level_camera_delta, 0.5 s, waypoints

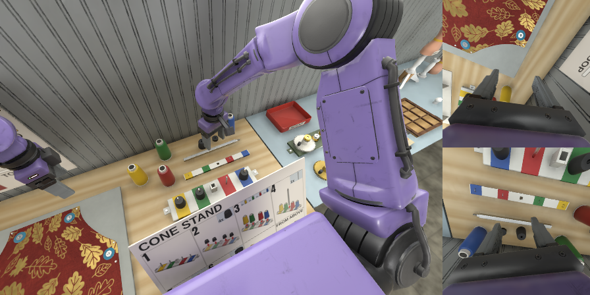R -25 530 418, 0 100 -1, -70 0 -71, 62. L -441 464 217, 0 100 0, -64 0 77, 72. Base. Head -25 54. Camera 636, 0 81 59, 100 0 0

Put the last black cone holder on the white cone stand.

R445516550501540500500 L500500500
